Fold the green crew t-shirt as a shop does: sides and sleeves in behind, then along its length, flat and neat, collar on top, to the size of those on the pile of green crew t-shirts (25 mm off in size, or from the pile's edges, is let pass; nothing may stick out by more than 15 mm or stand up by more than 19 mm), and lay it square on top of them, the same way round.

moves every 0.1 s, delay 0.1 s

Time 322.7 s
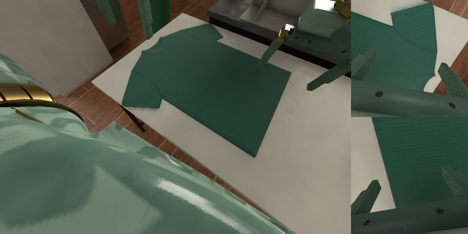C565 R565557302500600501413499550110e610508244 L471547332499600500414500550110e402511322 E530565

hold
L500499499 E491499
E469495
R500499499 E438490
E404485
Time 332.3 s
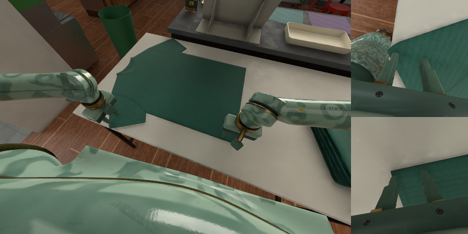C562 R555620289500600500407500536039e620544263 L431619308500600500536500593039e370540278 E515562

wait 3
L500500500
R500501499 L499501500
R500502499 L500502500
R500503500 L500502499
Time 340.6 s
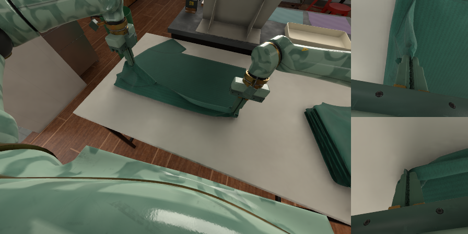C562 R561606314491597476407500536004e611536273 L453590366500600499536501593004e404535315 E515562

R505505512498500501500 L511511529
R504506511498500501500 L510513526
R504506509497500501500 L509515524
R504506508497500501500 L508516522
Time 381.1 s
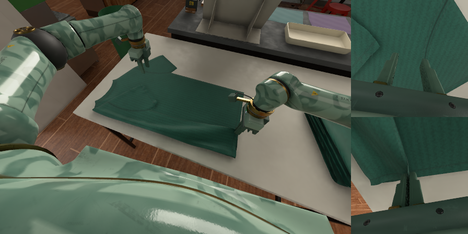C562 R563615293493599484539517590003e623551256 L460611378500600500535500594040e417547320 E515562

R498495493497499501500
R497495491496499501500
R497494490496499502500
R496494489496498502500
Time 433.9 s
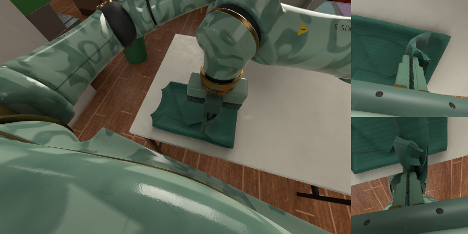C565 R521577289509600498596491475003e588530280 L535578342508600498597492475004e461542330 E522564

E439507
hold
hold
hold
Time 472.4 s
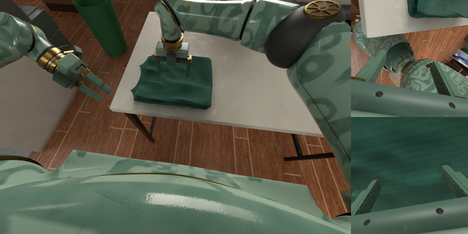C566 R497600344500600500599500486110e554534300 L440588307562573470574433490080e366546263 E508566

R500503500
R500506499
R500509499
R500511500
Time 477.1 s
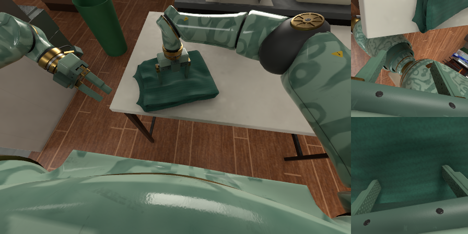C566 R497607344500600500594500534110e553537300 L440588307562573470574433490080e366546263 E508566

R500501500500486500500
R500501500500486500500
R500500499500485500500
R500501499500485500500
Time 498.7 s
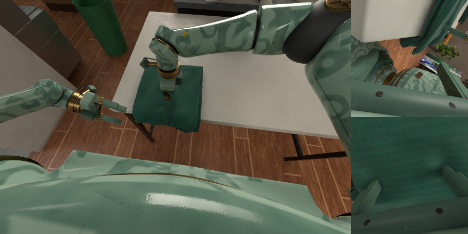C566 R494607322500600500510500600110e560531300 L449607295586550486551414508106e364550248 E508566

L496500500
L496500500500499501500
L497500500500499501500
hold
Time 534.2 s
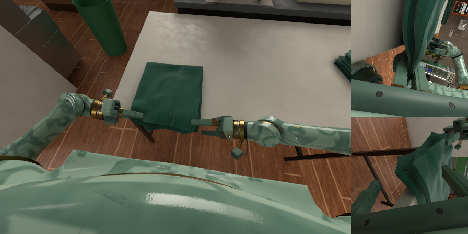C566 R521611287414546522453412505110e629557249 L468607296593537497537407495008e380584236 E508566

R493504501503501500500
R492503502503502500500
R490503502503502500500
R490502503503502500500
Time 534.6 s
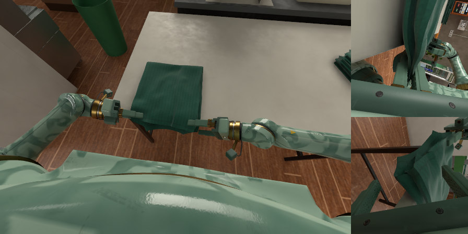C566 R517613288415545525454411502110e627565247 L468607296593537497537407495008e380584236 E508566

R489501503503501500500
R488500503503501500500
R487499503503501500500
R487499503502501500500
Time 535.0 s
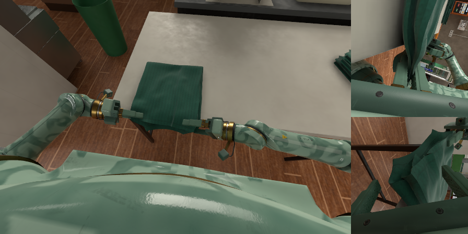C566 R512613290415544529454411499110e624573246 L468607296593537497537407495008e380584236 E508566

R487499503502501500500
R487500503502501500500
R488499502502501500500
R489498502502501500500
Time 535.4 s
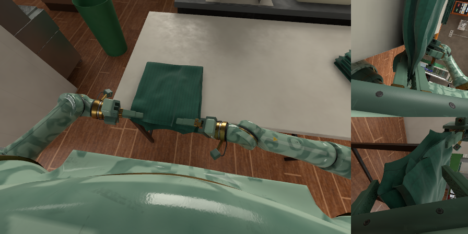C566 R507613291415543531454411497110e619579246 L468607296593537497537407495008e380584236 E508566

R490499502e491513498
R492500502501500500500e492511497
R496499501501500500500
R499499500
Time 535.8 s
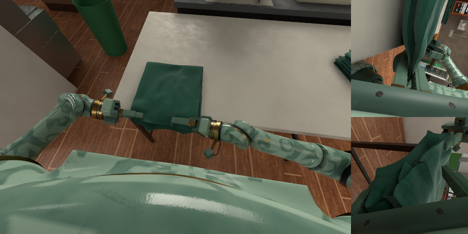C566 R503613292415543532454411496110e616583246 L468607296593537497537407495008e380584236 E508566

hold
hold
hold
R500500499
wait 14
R500497499500500500497
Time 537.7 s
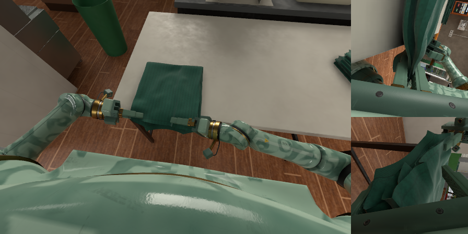C566 R503613292416543532454411496110e616583246 L468608296593537497537407495008e380584236 E508566

R500496497499499501500
R501495497499499501497
R501495497499499501493
R501495497499499501500
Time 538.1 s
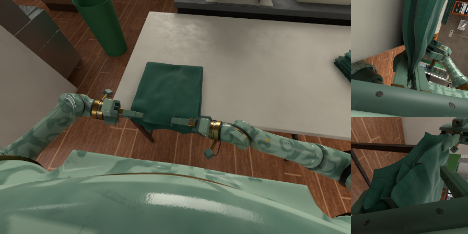C566 R503611291415542531455411496100e617582246 L468608296593537497537407495008e380584236 E508566

R501495497498499501493
R502495498498499501500
R502495499498498501492
R502495499498498501500
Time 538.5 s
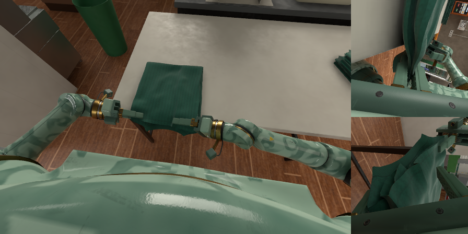C566 R504609290414542529456410498085e619579247 L468608296593537497537407495008e380584236 E508566

R502495500498499501492
R502496499498499501500
R502496499498498501491
R502497500498498501500
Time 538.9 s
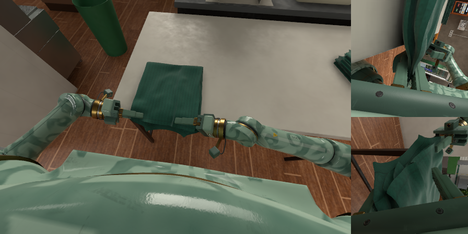C566 R505608290413541526457410500068e620576249 L468608296593537497537407495008e380584236 E508566

R503497501498499501489
R503497500498500501500
R503497500498499501490
R503498500498499501500
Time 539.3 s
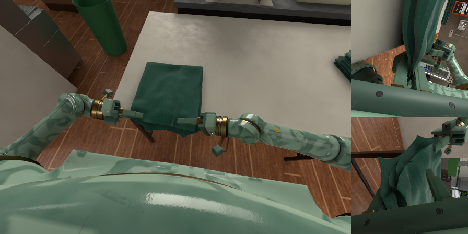C566 R506607290412541523459409502047e621573251 L468608296593537497537407495008e380584236 E508566

R503499501498499501490
R502499500
R503500499499500501490
R503500499
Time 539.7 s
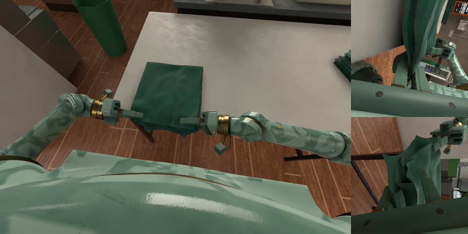C566 R507606290411540521460408504027e623571251 L468608296593537497537407495008e380584236 E508566

R503500500499500501490
R502501500
R502501500499501501497
hold
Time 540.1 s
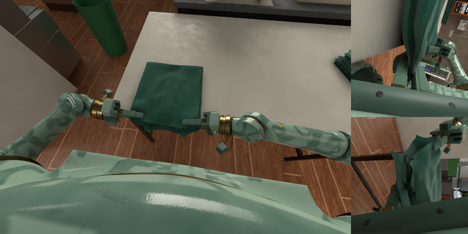C566 R508607290410539521461408505014e623570251 L468608296593537497537407495008e380584236 E508566

R500500499500500500500
hold
R500500500500500500495
hold
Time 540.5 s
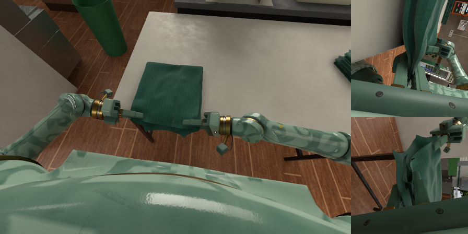C566 R508607290410539521461408505010e623570251 L468608296593537497537407495008e380584236 E508566

hold
hold
R500499499500500500495
R500499499500500500495
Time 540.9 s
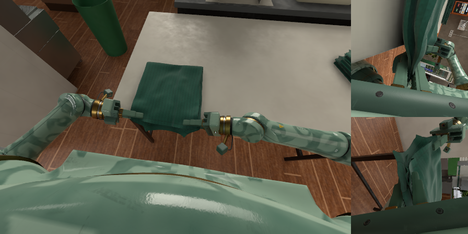C566 R508607290410539521461408505008e623570251 L468608296593537497537407495008e380584236 E508566

hold
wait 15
R500498500498501501500 L500497500498499500500
R500496500495501502500 L500495500495499500500
R500494500494502502500 L500494499493498500500
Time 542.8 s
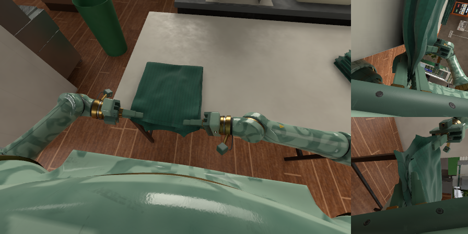C566 R508606290410538521463408509008e623569251 L468607296593537496537407498008e379583237 E508566

R500493500493503503500 L500493500492498499500
R500492500492503503500 L500492500491497499500
R500491500491503504500 L500491500491497499500
R500490500490503504500 L500490500490497499500
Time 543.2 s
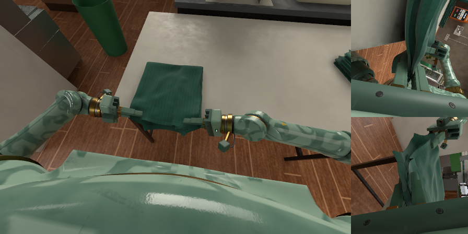C566 R508603291409537520467408521008e624569251 L468604296593536495536407511008e377581238 E508566

R501489500490504504500 L500489500489497499500
R501488501489504504500 L500488500488497499500
R500487501488504505500 L500487500487496499500
R500486502488504505500 L500486501486496499500
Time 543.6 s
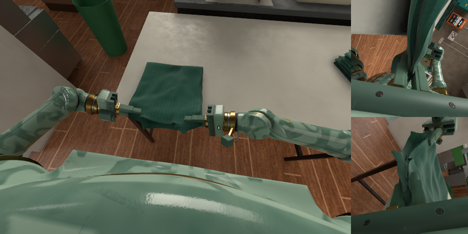C566 R508598291408534519475411537008e625568251 L468599296594534494534411529008e374577241 E508566

R500485502487505505500 L500485501486496498500
R500483502485505506500 L500483502484496498500
R500482502484504507500 L500482503483496499500
R501482504483504506500 L501482504482496499500
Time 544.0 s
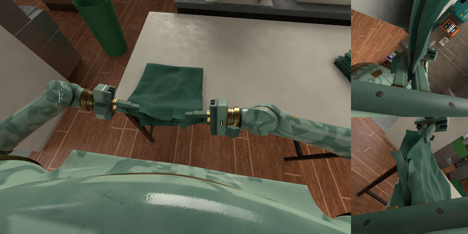C566 R508591292406530518485419556008e625567250 L468592297595531492531419550008e372572245 E508566

R501481505483504506500e502493504 L501481505482496498500
R501480506483504506500 L500480506482496498500
R501479507483504507500 L500479506482497498500
R501479507484504506500 L501479507482497498500
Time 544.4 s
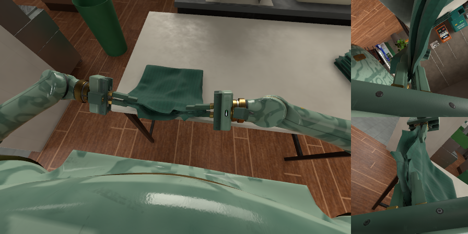C566 R509583295405526516495435576008e626564252 L469584300596526489526435571008e370567250 E508566

R501479507484503506500 L501478507483497498500
R501478508486503506500 L501478508485497498500
R501478509488502506500 L501478508487498498500
R501478509489502505500 L501478509488498498500e503502509
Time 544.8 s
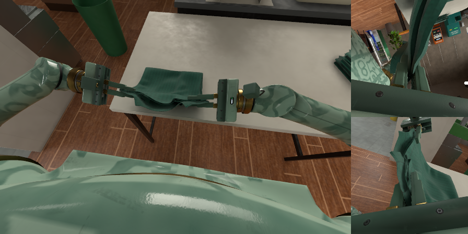C566 R509574298403521514502452587008e626563253 L469575303597521488521452585008e369563255 E508566

R501478510490502505500 L501478510489498498500e506508509
R501479510490502505500 L502478509489499498500e507510510
R501479510491502504500 L502479509490499498500e507509510
R501480509491501504500 L501481509490498498500e508509510
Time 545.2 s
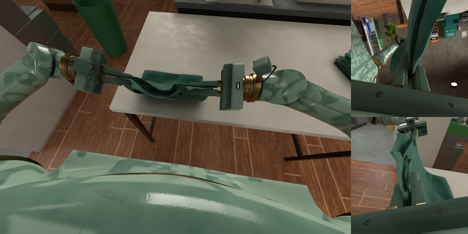C566 R510565302402517514507465593008e625561256 L470566308598517486519465592008e371566259 E508566

R502481509492501504500 L501481509491498498500e508509510
R502484509493502503500 L501483508492499499500e507508510
R501484508494502503500 L501484508493499499500e506503510
R500486507494501503500 L501486507493499499500e504501509
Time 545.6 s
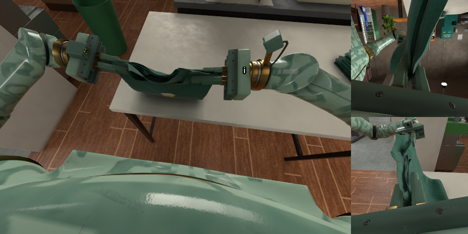C566 R510558306402514514510476596008e625559258 L470558311598514486517476596008e374569263 E508566

R501488506495501503500 L501487506494499499500e504501508
R501492504 Le503502505
R500496501499500500500 L500497501
R500499499499500500500
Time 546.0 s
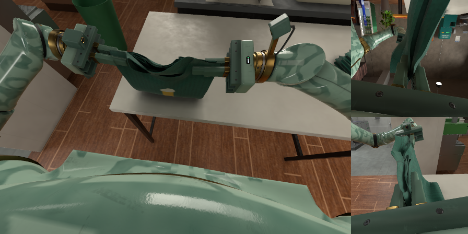C566 R511554308402512513511480597008e624559259 L471555313598512486516481597008e375570265 E508566

R500500499
hold
hold
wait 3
R500496503499500500500 L500496502498500500500
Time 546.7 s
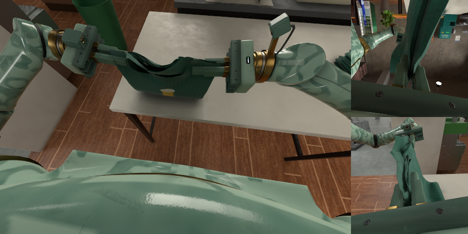C566 R511554308402512514511481597008e624559259 L471555313598512486516481597008e375570265 E508566

R501492506498500501500 L500492505
R501489508497500501500 L500489507498500499500e505502509
R501488508497501501500 L501487508497499499500e509507510
R501485509497501501500 L501485509496499499500
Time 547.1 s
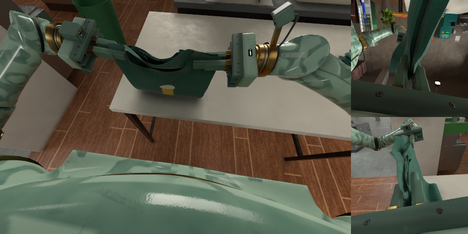C566 R511551311402511513511484598008e623557261 L471551316598511486516484597008e377571269 E508566

R502484510497500502500 L501483510496499499500
R502482510497500502500 L501481510496500499500
R503480511496501502500 L502480510496500499500
R503478510496501502500 L502478510496499499500e508497516
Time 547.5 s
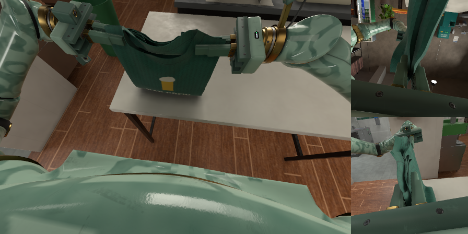C566 R512543315401510513512489599008e622555264 L471544321599509486515489598008e379569275 E508566

R503476510496501502500 L502476510495499499500e511500517
R503475509496501502500 L502475509495499499500e509496517
R504474509496501502500 L503473508495499499500
R505472507497500502500 L503472507496499499500
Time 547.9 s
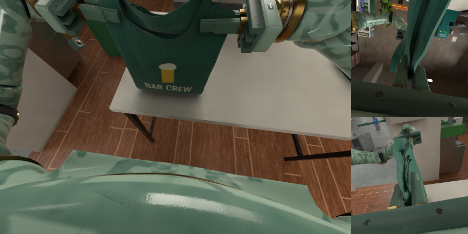C566 R513532320401507513513495599008e621551268 L473532325599507486514496599008e383567282 E508566

R506470506498500502500 L504471506e510492518
R506470505 L505470505499500499500e514495520
R507470505499501501500 L506469505499500499500e513491520
R508468505 L508468504498500499500
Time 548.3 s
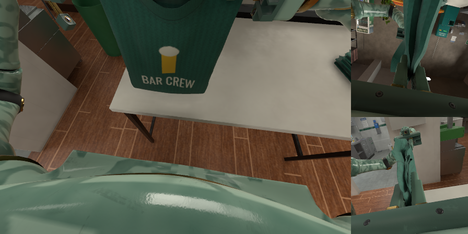C566 R516520322401506513513497599008e621545270 L475521328599506486514498599008e388563290 E508566

R509467504499500501500 L509467503
R510467504499500501500 L509467503499499499500
R510468504 L509468503
R510469503499500501500e500483501 L509469502499500499500
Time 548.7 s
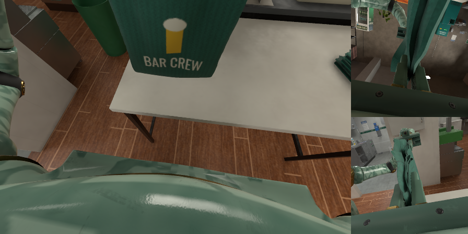C566 R520507324401505513513498599008e620539272 L479507329599505486514499599008e392556297 E508566

R510471502 L509470502499500499500
R510471501499501501500 L510471501
R509474500 L509474500499499499500
R508475500500500501500 L508475500
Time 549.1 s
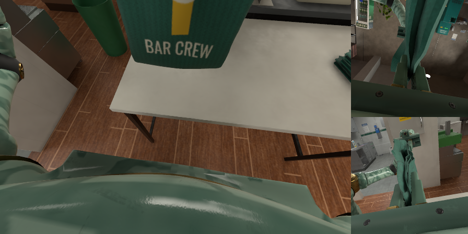C566 R524494325401505514514499599008e620532272 L483494330599504486514500599008e397548303 E508566

R507477500500500501500 L507477500499500499500
R507480500 L507480499499500499500
R507483500 L506483499
R504489499499500501500 L503490499
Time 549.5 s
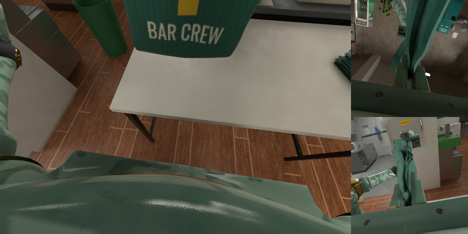C566 R527487325401504513513499599008e619528273 L486487330599504486514500599008e401542306 E508566

hold
L500499500
L500499499
hold
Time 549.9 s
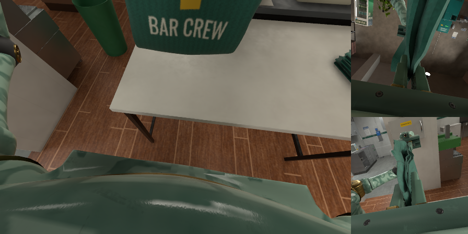C566 R527486325401503513513500599008e619528273 L486486331599503486514500599008e401542307 E508566

hold
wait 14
B500497500
B500492501
R501499499500500500500 B500488502
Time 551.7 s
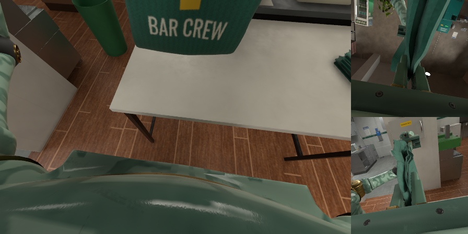C566 R527486325401504513513500599008e620528273 L486487331599503486514500599008e402542306 E508566

B500484502
B500480502
B500476503
B499473504
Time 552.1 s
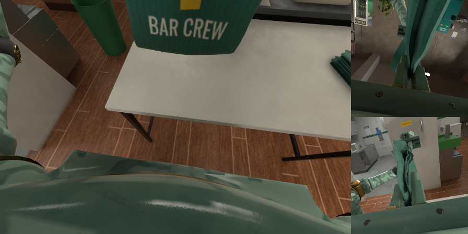C566 R527486325401504513513500599008e620528273 L486487331599503486514500599008e402542306 E508566

B499469504
B500464504
B500461505
B500457505
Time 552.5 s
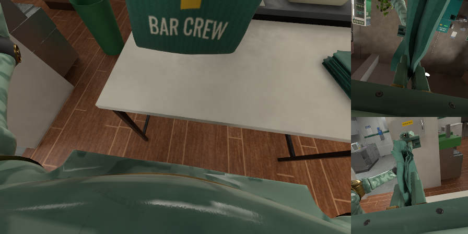C566 R527486325401504513513500599008e621528273 L486486331599503486514500599008e403542306 E508566

B499454506
B499451506
B500449506
B500446507
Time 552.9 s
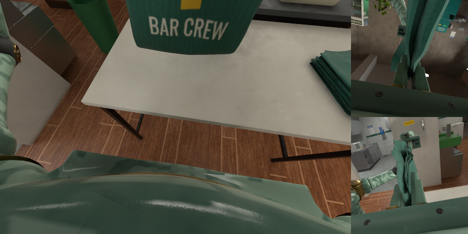C566 R527486325401504513513500599008e622528273 L486486331599503486514500599008e404542306 E508566

B500442507
B499439507
B499437508
B500437508
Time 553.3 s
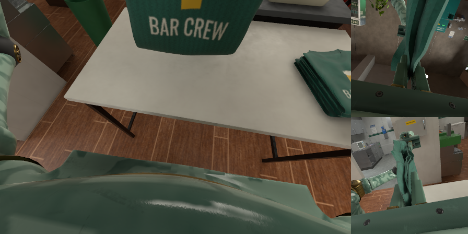C566 R527486325401504513513500599008e619528273 L486486331599503486514500599008e401542307 E508566

B500435508
B500433508
B499431509
B499430509
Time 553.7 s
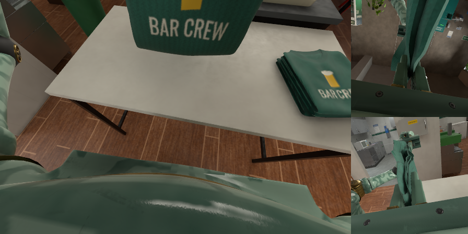C566 R527486325401504513513500599008e623528273 L486487331599503486514500599008e405542306 E508566

B500431509
B500429509
B500429509
B499428508
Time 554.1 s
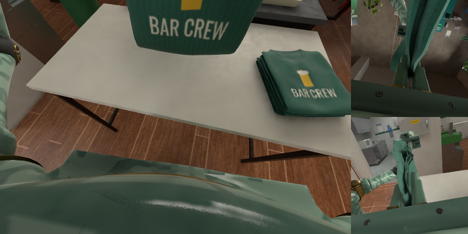C566 R527486325401504513513500599008e623528273 L486487331599503486514500599008e404542306 E508566

B500429508
B500429509
B500430509
B499431509
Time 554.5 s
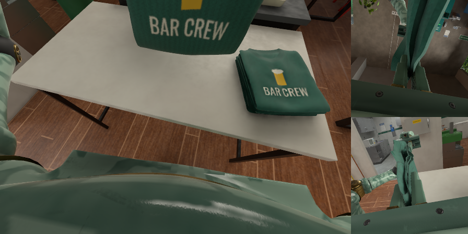C566 R527486325401504513513500599008e622528273 L486487331599503486514500599008e404542306 E508566

B499433508
B499433508
B500435508
B500437508
